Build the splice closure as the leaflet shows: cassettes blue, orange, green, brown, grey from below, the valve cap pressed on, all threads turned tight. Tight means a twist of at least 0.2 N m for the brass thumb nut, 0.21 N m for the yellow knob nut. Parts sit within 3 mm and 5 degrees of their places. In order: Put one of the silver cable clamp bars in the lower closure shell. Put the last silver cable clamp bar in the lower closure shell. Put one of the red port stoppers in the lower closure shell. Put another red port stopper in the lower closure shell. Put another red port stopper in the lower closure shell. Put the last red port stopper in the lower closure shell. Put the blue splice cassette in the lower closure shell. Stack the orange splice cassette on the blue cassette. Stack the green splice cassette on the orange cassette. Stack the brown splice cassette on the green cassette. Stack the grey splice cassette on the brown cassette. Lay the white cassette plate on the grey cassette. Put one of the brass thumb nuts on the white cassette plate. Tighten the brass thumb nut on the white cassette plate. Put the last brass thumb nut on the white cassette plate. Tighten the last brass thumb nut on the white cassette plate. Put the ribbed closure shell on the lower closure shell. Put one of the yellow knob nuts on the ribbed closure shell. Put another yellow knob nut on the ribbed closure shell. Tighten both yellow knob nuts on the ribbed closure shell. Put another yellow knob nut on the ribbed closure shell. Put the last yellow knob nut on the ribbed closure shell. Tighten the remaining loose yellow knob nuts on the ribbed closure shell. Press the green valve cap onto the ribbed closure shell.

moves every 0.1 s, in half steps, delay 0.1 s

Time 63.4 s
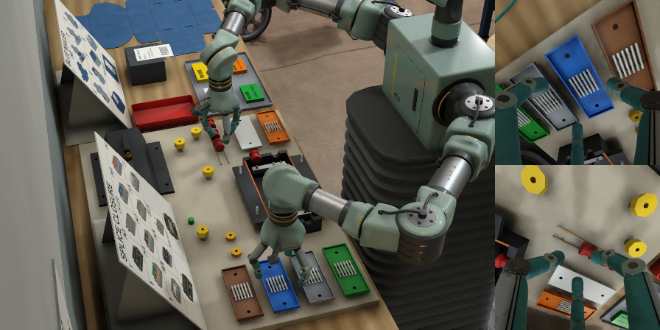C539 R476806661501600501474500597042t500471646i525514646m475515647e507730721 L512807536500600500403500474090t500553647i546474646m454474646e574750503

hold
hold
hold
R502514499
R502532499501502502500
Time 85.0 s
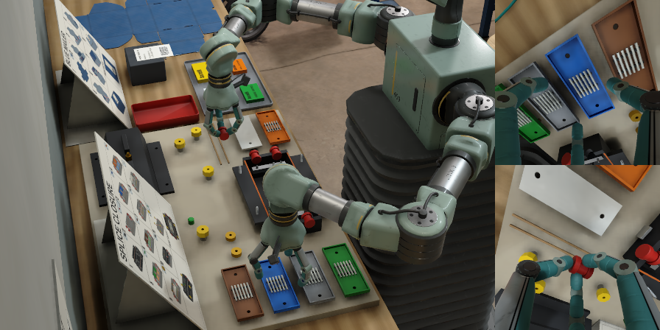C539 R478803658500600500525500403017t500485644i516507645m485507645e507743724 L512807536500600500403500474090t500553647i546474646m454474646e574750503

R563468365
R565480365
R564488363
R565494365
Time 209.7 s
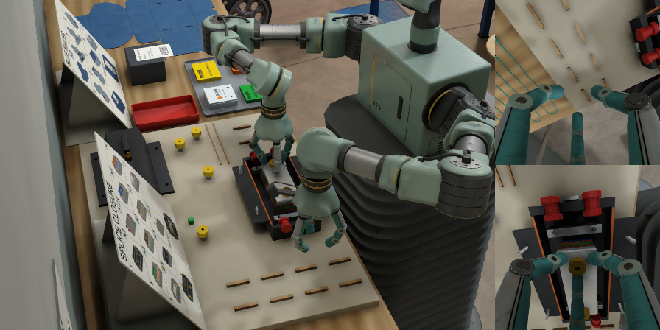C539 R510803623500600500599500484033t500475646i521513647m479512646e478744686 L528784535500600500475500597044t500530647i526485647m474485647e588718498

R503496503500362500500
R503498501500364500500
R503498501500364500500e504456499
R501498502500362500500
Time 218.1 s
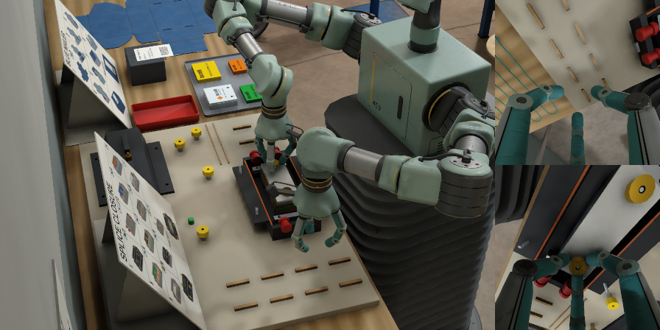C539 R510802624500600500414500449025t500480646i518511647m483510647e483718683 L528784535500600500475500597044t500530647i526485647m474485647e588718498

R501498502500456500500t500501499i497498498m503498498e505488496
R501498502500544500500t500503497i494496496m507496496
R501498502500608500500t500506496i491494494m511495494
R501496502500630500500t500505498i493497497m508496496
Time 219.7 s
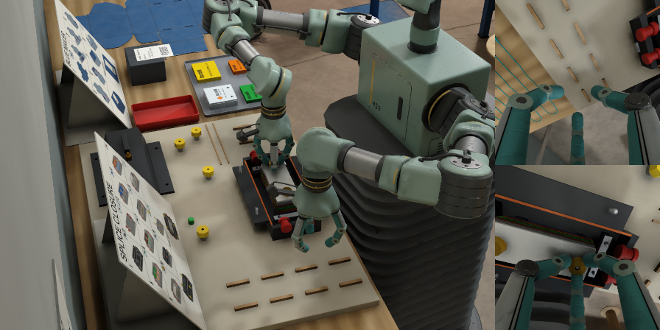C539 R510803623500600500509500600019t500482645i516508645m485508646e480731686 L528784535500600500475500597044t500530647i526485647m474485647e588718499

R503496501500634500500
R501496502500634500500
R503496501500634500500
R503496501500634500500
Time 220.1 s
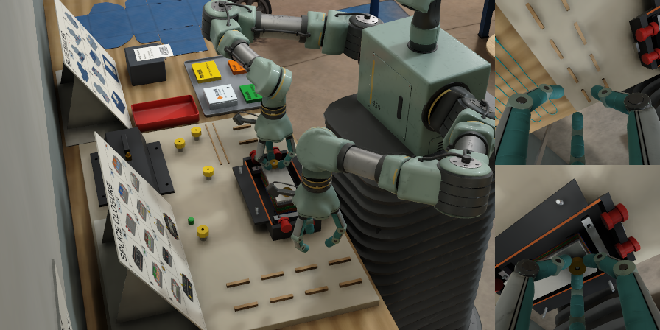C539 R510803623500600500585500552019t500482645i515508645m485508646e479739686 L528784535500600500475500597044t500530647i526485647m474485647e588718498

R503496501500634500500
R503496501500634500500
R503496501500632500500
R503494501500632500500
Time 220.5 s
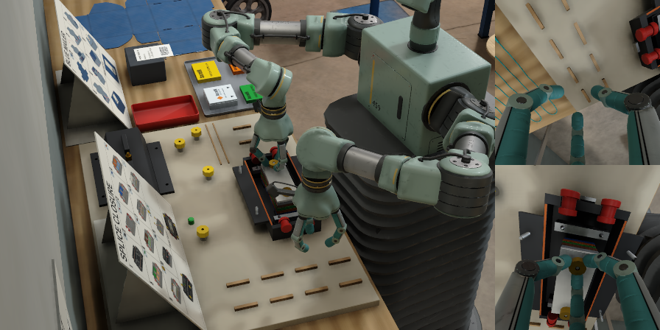C539 R510803623500600500598500482019t500482645i515508645m485508646e478744686 L528784536500600500475500597044t500530647i526485647m474485647e588718498

R501494502500632500500
R501496502500626500500
R501496502500588500500
R503496501500544500500
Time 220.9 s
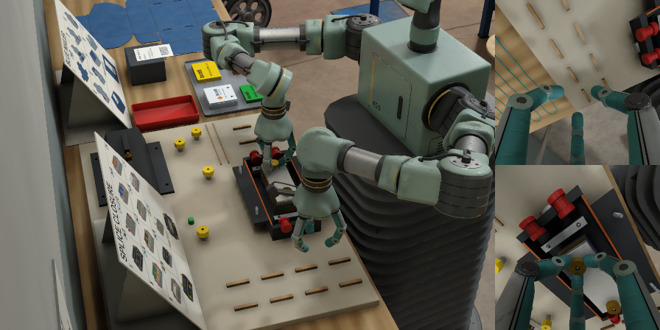C539 R510803624500600500555500416019t500482645i516508645m485509646e478751686 L528784535500600500475500597044t500530647i526485647m474485647e588718498

Ri489499496m510491494
R503496501500502500500
hold
Rt500505498i492499497m507493496
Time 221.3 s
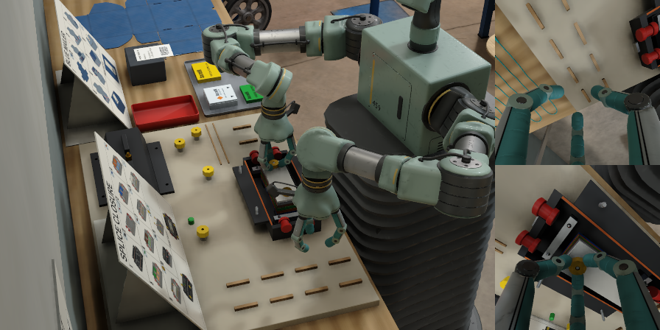C539 R510803623500600500538500407019t500483645i516508646m485509646e478753685 L528784535500600500475500597044t500530647i526485647m474485647e588718498

Rt500502500i497500499m503498499
Rt500499500i501500500m499500500
Rt500498500i502501500m498501500
R501496502t500497500i503502500m497502500
hold
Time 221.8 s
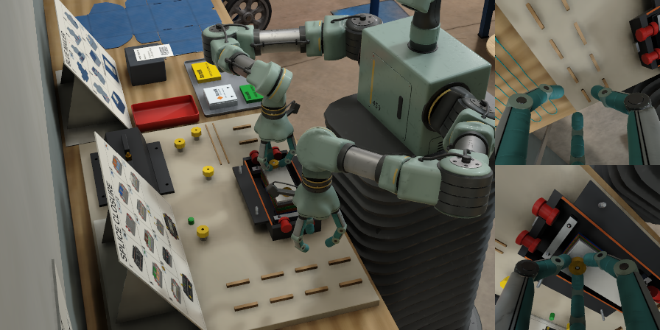C539 R510803623500600500538500407023t500480646i518508646m483510646e478752685 L528784535500600500475500597044t500530647i526485647m474485647e588718498

Rt500498500m497502500
Rt500498500i502502500
R503498503500494500500t500498500m498501500
R503498503500458500500t500498500
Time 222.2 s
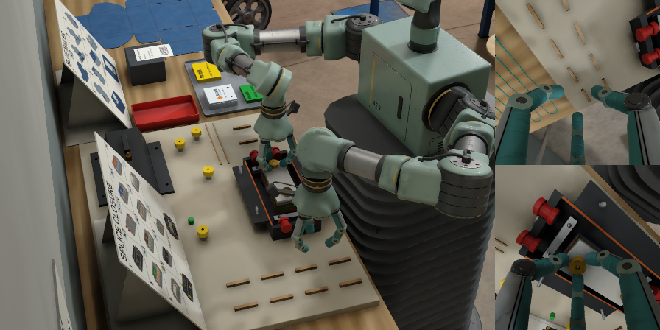C539 R510802623500600500538500408030t500477646i520511646m480512646e478752685 L528784535500600500475500597044t500530647i526485647m474485647e588718498

R503498501500416500500t500498501i501501501
R501498502500386500500m499500500
R501498502500376500500
R501496502500374500500i500501500
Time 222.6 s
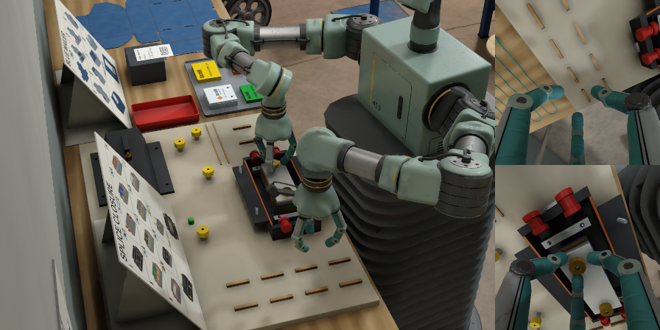C539 R510803624500600500584500445033t500475647i522512647m479512646e478747686 L528784535500600500475500597044t500530647i526485647m474485647e588718498

R503496501500374500500
R503498501500374500500e501456504
R501498502500374500500
R501498502500374500500
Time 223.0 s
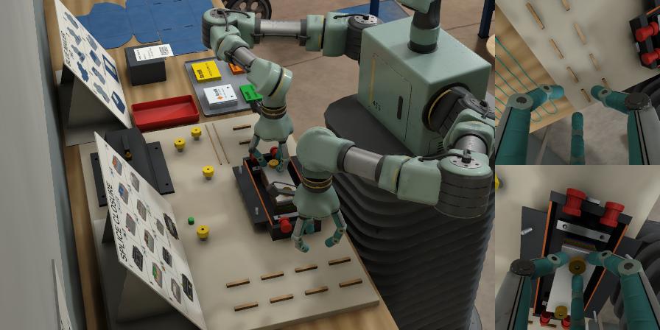C539 R510803624500600500598500521033t500475647i521512647m479512646e479739686 L528785535500600500475500597044t500530647i526485647m474485647e588719499

R501496502500374500500t500505500i496498500m503498500
R503498501500374500500m504498500
R503498501500374500500t500506500i496497500m504498500
R503498503500374500500t500505500i495497500m504498500
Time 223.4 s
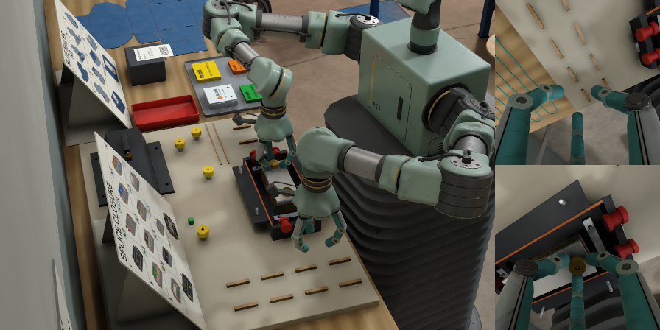C539 R510803624500600500563500578026t500480647i518511647m482511646e479735686 L528784535500600500475500597044t500530647i526485647m474485647e588718499

R501496502500388500500t500504500m504498500
R503498503500458500500t500504498i495497498m504497498
R503498503500538500500t500514493i485491491m515491491
R503498503500596500500t500518490i481488487m521489487
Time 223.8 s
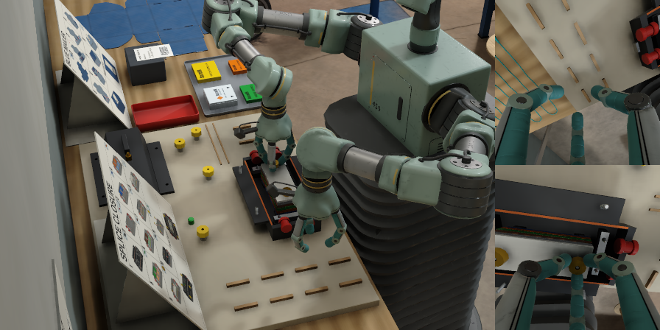C539 R510802623500600500517500598020t500482647i515509647m484509647e480731685 L528784535500600500475500597044t500530647i526485647m474485647e588718499

R501498504497614499500t500514493i484492491m515492492
R501496504498620501500t500515492i481494489m516489490
R501496504500620500500t500513494i482498492m512487492
R503496503500618500500t500515492i479497489m514484489
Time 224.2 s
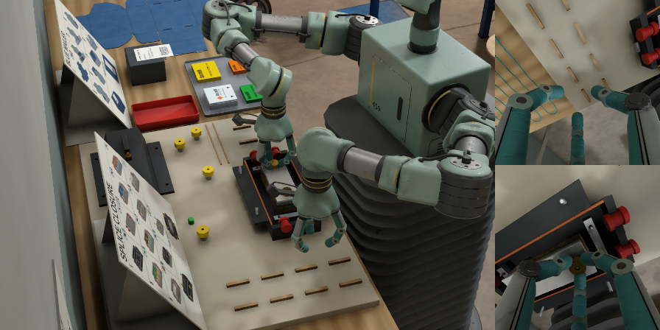C539 R510803624500600500582500558018t500484646i517503645m488512645e479737686 L528784535500600500475500597044t500530647i526485647m474485647e588719499

R503496501500612500500t500518491i475497487m516481487
R503496501500578500500t500519490i473496485m518479485
R503496501500540500500i472498485m517477485
Ri471499485m516475485
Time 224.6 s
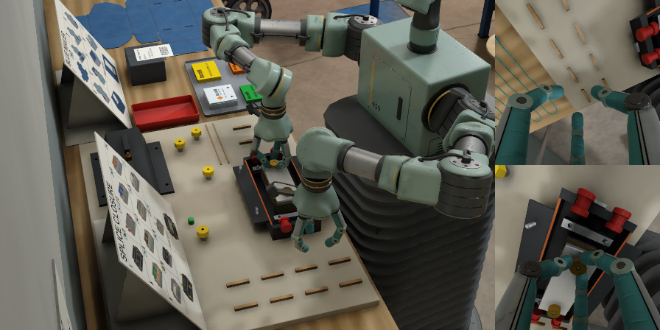C539 R510803624500600500599500510017t500485646i517502645m489514645e478741686 L528784536500600500475500597044t500530647i526485647m474485647e588718499

Ri471501485m515474485
hold
Rt500514493i478498489m514481489
Rt500505498i493500497m504494497
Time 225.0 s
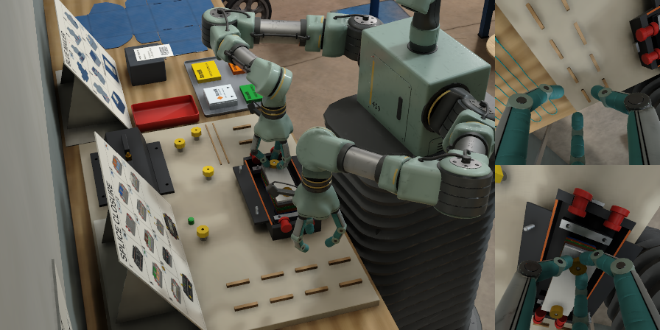C539 R510803624500600500600500510018t500484646i517502645m489514645e478741686 L528784536500600500475500597044t500530647i526485647m474485647e588718499

Rt500499500i501500500m500501500
Rt500498500i502501500m498501500
Rt500497500i502502500m497501500
Rt500497500i502503500m496501500
Rt500495500i503506501m494499501
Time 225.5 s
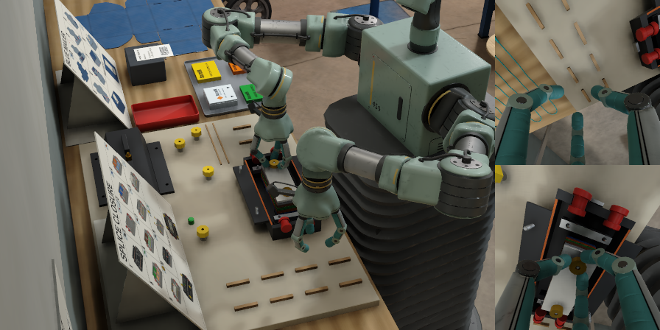C539 R510803624500600500600500509024t500481646i520503645m487515645e478741686 L528784535500600500475500597044t500530647i526485647m474485647e588719499

Ri502507501m494498501
R501498502t500497500i501506501m495497501
Ri500504500
R501498502500494500500m498499500
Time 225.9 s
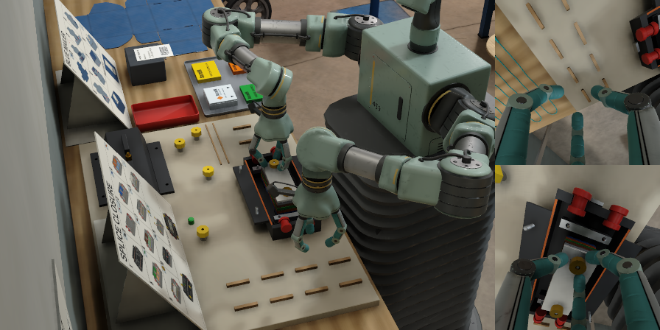C539 R510802624500600500600500509031t500476646i522510646m481513646e479741686 L528784535500600500475500597044t500530647i526485647m474485647e588719499

R501498502500464500500i500502500
R501498502500432500500t500503500i497499500m503497500
R503498501500408500500t500504500
R503498501500400500500t500504500i496498500e502470499
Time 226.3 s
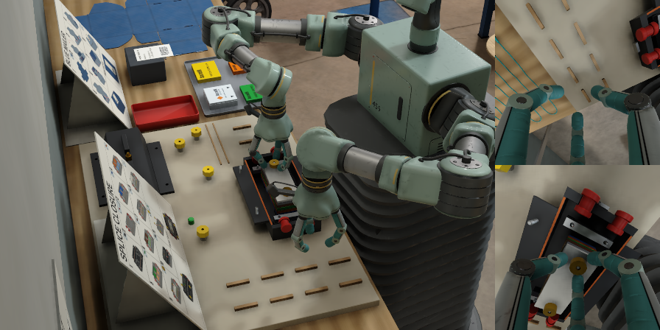C539 R510803624500600500596500527031t500477646i521512646m480512646e479740686 L528784535500600500475500597044t500530647i526485647m474485647e588719499

R503498503500398500500t500504500i496498500m504498500
R501496504500412500500t500504500m504498500
R501498504500478500500t500504500i496498500m500501500
R501498502500554500500t500504498i495498498m507497497
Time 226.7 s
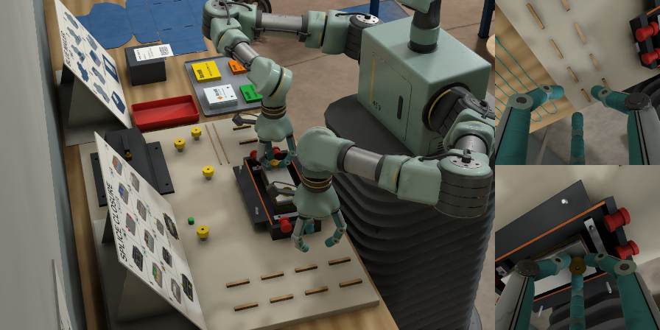C539 R510802624500600500560500580022t500482647i516509646m482509647e479734686 L528784535500600500475500597044t500530647i526485647m474485647e588718498

R501498502500608500500t500513493i484491490m519491489
R501498504500618500500t500516492i481489488m522487487
R501498504498584501500t500514493i481492489m519487488
R503496501498542501500t500514493i479495489m518484487
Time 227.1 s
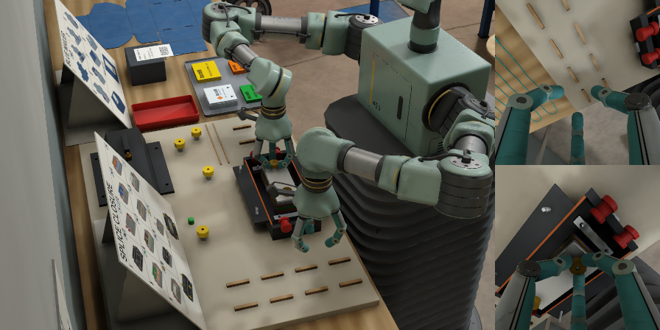C539 R510803624500600500594500534017t500484645i516504645m487512646e479740686 L528784535500600500475500597044t500530647i526485647m474485647e588718498

R503496501500514500500t500514492i477498488m517480486
Rt500516491i474497486m519478484
Rt500518489i471497484m521476482
R503496503500504500500t500520488i470496482m522475480
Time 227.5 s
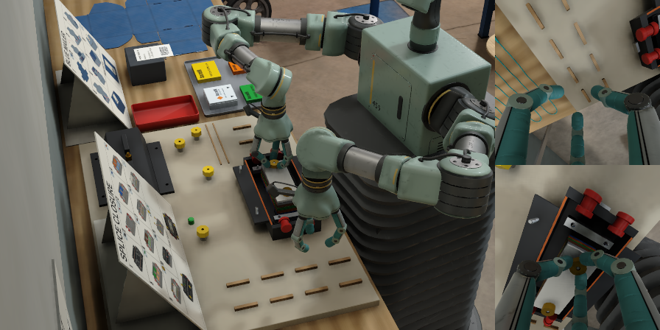C539 R510803624500600500597500523017t500485645i516503644m488513645e479740686 L528784535500600500475500597044t500530647i526485647m474485647e588718498

R503496501500524500500i469497483m522474480
R503496501500546500500m522473480
R503496501500542500500i468499482m521472479
hold
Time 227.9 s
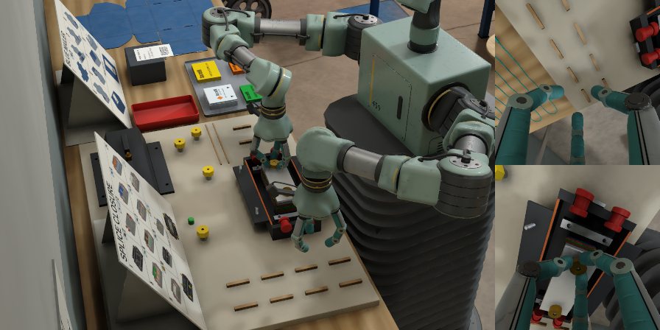C539 R510803624500600500600500505017t500485645i516501644m489514645e478742686 L528784536500600500475500597044t500530647i526485647m474485647e588718498

Rt501519489i468502483m519470480
R503496501500504500500t501519489i468503483m518470480
hold
Rt501519489i468505484m517468480
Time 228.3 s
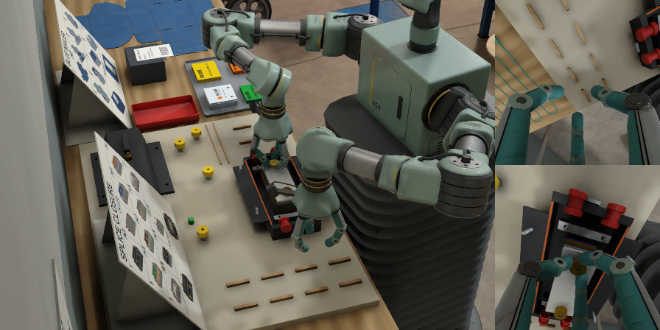C539 R510803624500600500600500502017t500485645i516502644m489514645e478742686 L528784536500600500475500597044t500530647i526485647m474485647e588718498

Rt501515492i475502488m516475485
Rt500505498i492499497m506493497
Rt500499500i501500500m500501500
Rt500498500i502501500m498501500
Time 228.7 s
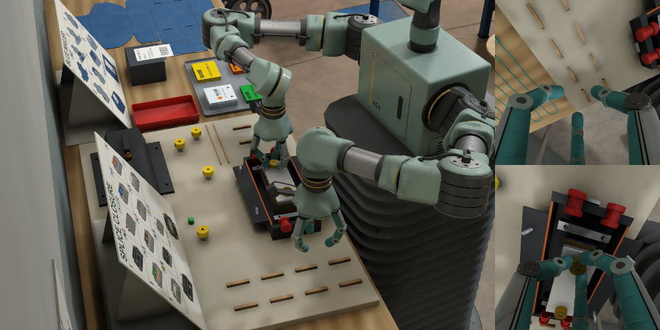C539 R510803624500600500600500502018t500484645i517501645m489514646e478742686 L528784536500600500475500597044t500530647i526485647m474485647e588718498

Rt500497500i502503500m497501500
Rt500497500i502503500m496501500
Rt500494500i504507501m493499500
Rt500495501i503508502m494498501
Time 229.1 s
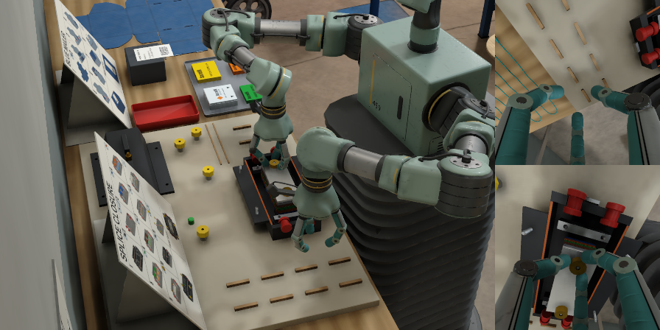C539 R510803624500600500600500501027t500479646i520504645m484516646e478742686 L528784535500600500475500597044t500530647i526485647m474485647e588718498

Ri501507501m495498501
Rm497498501
R501494502t500499500i500502500m498499500
R501480502
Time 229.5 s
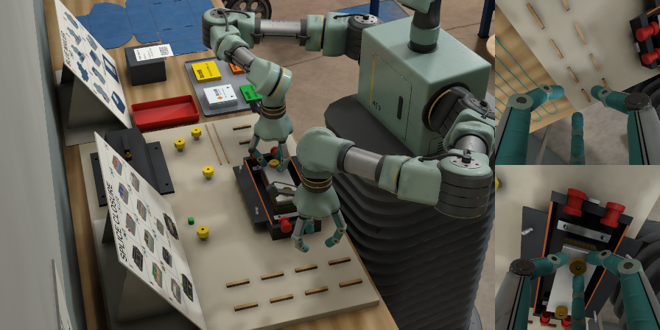C539 R510802624500600500600500501033t500476646i521511646m479513647e478742686 L528784535500600500475500597044t500530647i526485647m474485647e588718498

R497464503i500501500
R471462507501498502500
R435468514501494502500t500503500i497499500m503498500
R397482519500492500500t500504500i496498500m504497500
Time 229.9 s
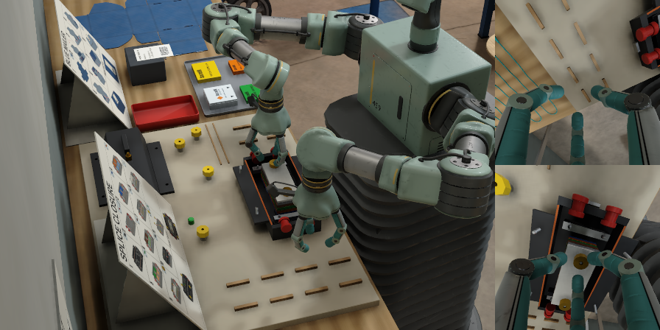C539 R505797624500600500600500502033t500476646i521512646m479513646e479737689 L528784535500600500475500597044t500530647i526485647m474485647e588718498

R371492523500490500500
R357500525500490500500i497498499m503498499
R353500524500488500500t500509496i488493494m512493494
R355500524498488501500t500502500i497499499m503498499
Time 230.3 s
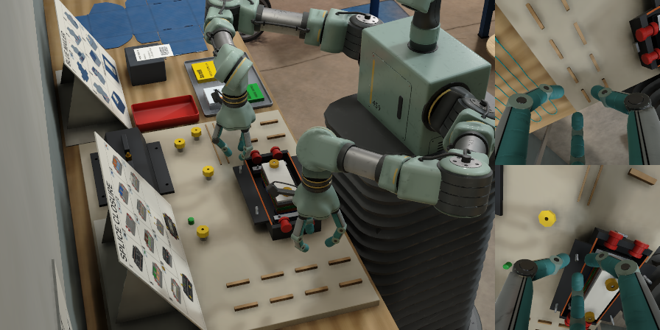C539 R480796628501600500600499509021t500481646i515509645m485509645e481735698 L528784536500600500475500597044t500530647i526485647m474485647e588718498

R355500524499488503500t500507497i491495496m509495496
R355502524499488504500t500498501i502502502m498501502
R355502524501488504500t500497502i505503503m495503503
R355500524501488502500
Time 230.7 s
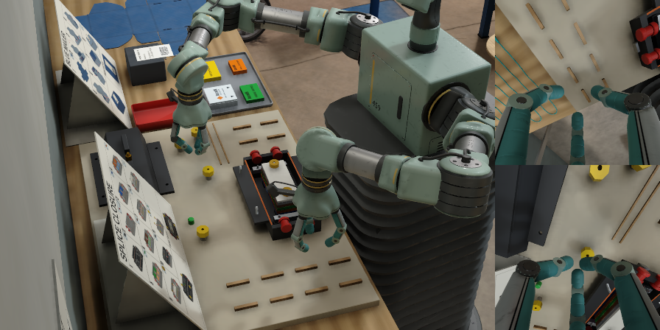C539 R457797632501600500599499515011t500484644i511507644m489506644e481735699 L528784536500600500475500597044t500530647i526485647m474485647e588718498

R358500523501490502500
R372500521499490503500
R388500518499490503500
R402500515501492502500
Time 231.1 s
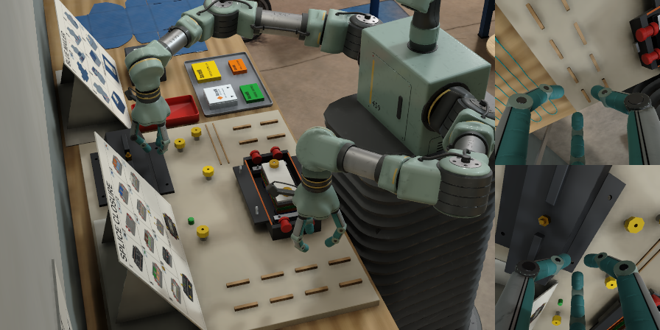C539 R430798637501600499598499522022t500480647i516510646m484509647e479735688 L528784536500600500475500597044t500530647i526485647m474485647e588718498

R418500511501494502500
R431500509501494504500
R458500505
hold
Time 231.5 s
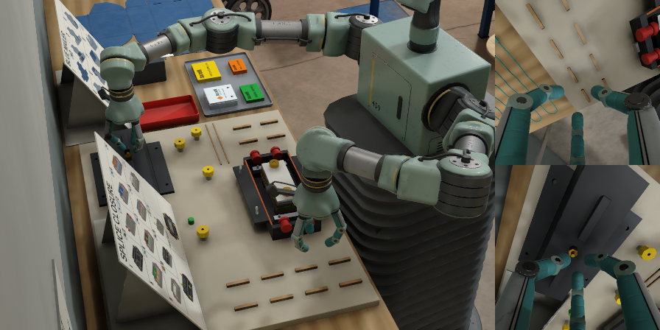C539 R416798639501600500597500526022t500480647i516510646m484510647e479738672 L528784535500600500475500597044t500530647i526485647m474485647e588718498

hold
hold
hold
hold
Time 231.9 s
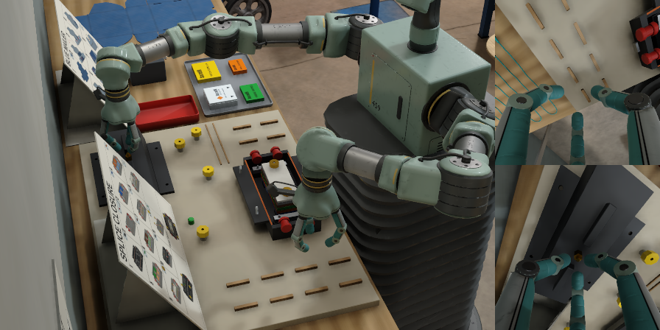C539 R415798639500600500597500526022t500480647i516510646m484510647e479738671 L528784536500600500475500597044t500530647i526485647m474485647e588718498

hold
R509498501
R511498501
hold
hold
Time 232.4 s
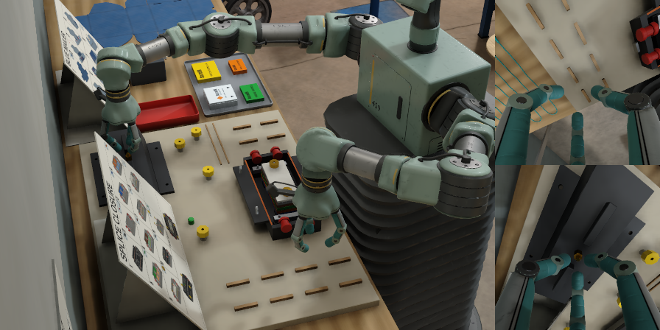C539 R416798638500600500597500526022t500480647i516510646m484510647e479738672 L528784535500600500475500597044t500530647i526485647m474485647e588718498

hold
R504516501
R504532501499502498500
R504544501
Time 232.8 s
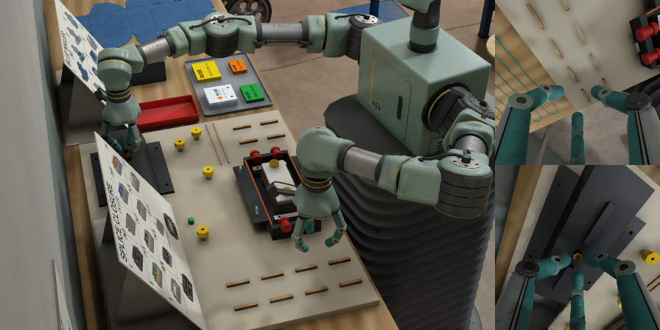C539 R416801638500600500597500526022t500480647i516510646m484510647e479739672 L528784536500600500475500597044t500530647i526485647m474485647e588718498

R503540503t500505500i497498500m504498500
R505528503i496497500m504497500
Rt500506500m504497500
Rt500506500i497497500m499499500
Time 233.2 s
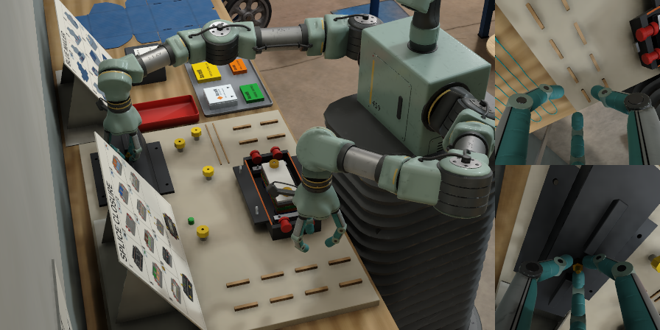C539 R416806638501600500597499525014t500485647i513508647m488508647e479743671 L528784536500600500475500597044t500530647i526485647m474485647e588718498

Rt500503499i498498499m503497499
Rt500508495i490493494m511493493
Rt500513492i483489489m518488488
Rt500515491i481488487m520487487
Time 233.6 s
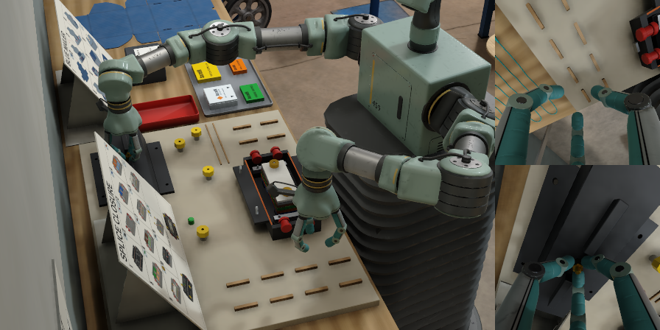C539 R416806638501600500597499525011t500487646i511508646m489508646e479743671 L528784536500600500475500597044t500530647i526485647m474485647e588718498

Rm518488488
Ri482489488
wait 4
R505494503
R505484503
R505468503
R507452502
